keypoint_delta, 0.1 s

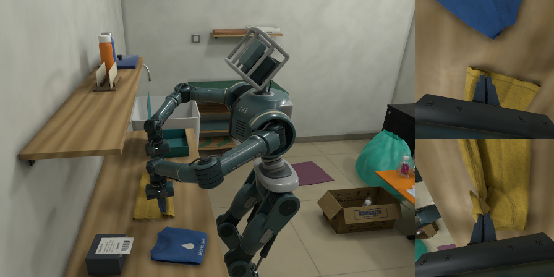R -218 757 1333, 15 99 2, -98 15 -13, 2. L -184 827 1087, 9 100 0, -99 9 -13, 2. Base. Camera 866, 0 42 91, 100 0 0

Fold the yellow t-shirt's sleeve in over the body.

R483510498515496501507500500 L494502498503501503512499504 B500500500
